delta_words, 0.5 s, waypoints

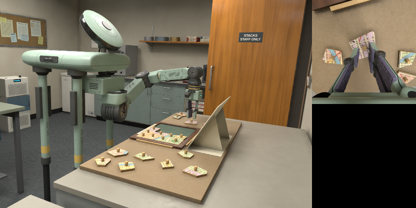R 225 337 1403, 0 100 0, -79 0 62, 21. Base. Camera 403, 1 20 98, 100 -4 0

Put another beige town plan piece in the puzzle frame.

R down 22 tipaway 0 open 1
